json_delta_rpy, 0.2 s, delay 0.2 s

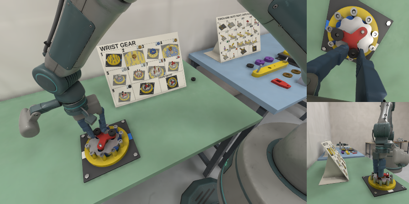R 546 361 78, -1 0 -100, 15 99 0, 26. Camera 174 368 499, 57 -45 -69, -65 -76 -4

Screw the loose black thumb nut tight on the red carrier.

{"arm": {"position": {"x": 2.7, "y": -2.6, "z": 0.0}, "rotation": {"roll": -0.1, "pitch": 0.3, "yaw": -16.9}, "grip": 0.20}}
